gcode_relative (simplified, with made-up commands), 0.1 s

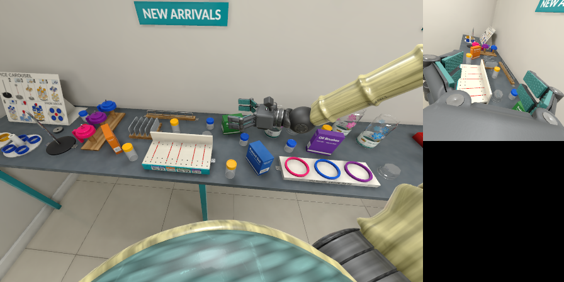R 581 -236 308, 62 77 -17, 77 -63 -3, 112. Base. Camera 122 -24 682, 66 -18 -73, -26 -96 0

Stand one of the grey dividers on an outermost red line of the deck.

M100 (base) 10.8 0.2 2.1
